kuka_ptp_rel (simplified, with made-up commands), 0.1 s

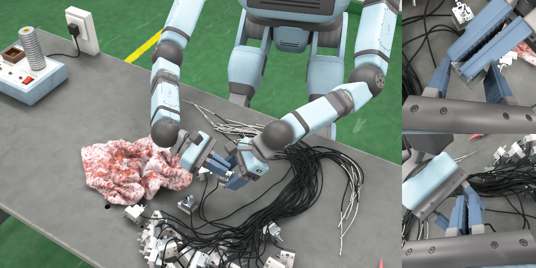R joints 56 10 -34 52 -84 65 -59, 815 -68 130, 18 92 -36, 95 -26 -16, 5. L joints 58 -1 -42 53 -121 64 -29, 798 -55 87, 28 -63 -72, -88 -47 7, 53. Torso joints 194. Camera 1585 116 1041, -68 -21 -70, -26 97 -4

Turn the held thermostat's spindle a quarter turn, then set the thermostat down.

R: PTP_REL {A1 -0.23, A2 0.24, A3 -0.29, A4 0.84, A5 -0.68, A6 -0.99, A7 1.27}
R: GRIP(0.0)
L: GRIP(43.0)
